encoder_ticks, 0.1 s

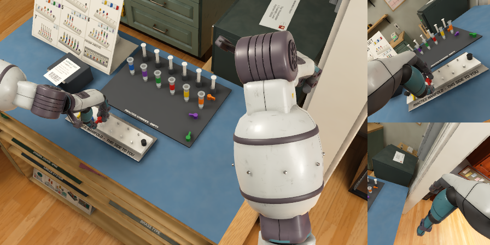R joints 114 31 -46 91 57 -110 42, 791 -155 492, 0 0 -100, 100 0 0, 119, tips 21 -14 152, 30 130 154, 6 130 155. L joints 125 82 -116 136 40 -69 82, 563 360 77, 4 1 -100, -96 -27 -4, 20, tips 22 -36 153, 34 -74 155, 9 -79 155. Torso joints 471. Base. Camera 285 -440 1189, 36 44 -82, 76 -65 -2
3343,2399,1524,3084,2694,800,2523,119,21,-14,152,30,130,154,6,130,155,3475,2981,724,3600,2509,1263,2986,20,22,-36,153,34,-74,155,9,-79,155,471,0,0,2048

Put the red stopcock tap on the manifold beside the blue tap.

3343,2399,1524,3084,2694,799,2523,119,21,-14,152,30,130,154,6,130,155,3466,2979,722,3600,2501,1258,3000,6,22,-46,151,33,-70,153,9,-74,153,470,0,0,2048
